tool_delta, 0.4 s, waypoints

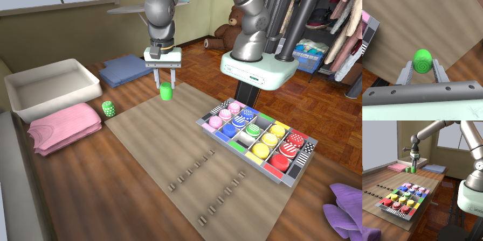R -57 300 505, 0 100 0, -100 0 4, 41. Camera 450, -1 69 73, 100 1 0

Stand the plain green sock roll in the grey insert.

R578382500500500500490
